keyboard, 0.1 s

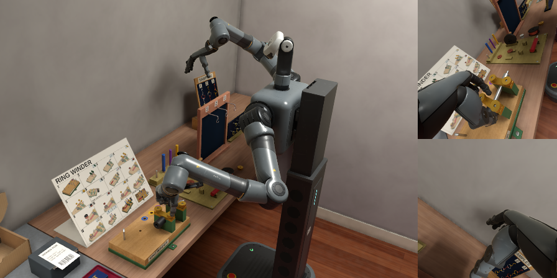R -29 638 1883, 0 100 0, -85 0 52, 96, tips 17 -13 122, 29 106 123, 6 107 125, -18 107 121. L -109 920 1195, 0 100 2, 41 2 -91, 24, tips 17 -18 123, 26 -74 125, 6 -44 74, -13 -40 66. Base. Camera 1069, 2 47 88, 100 -4 0

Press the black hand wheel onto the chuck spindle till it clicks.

L> r18
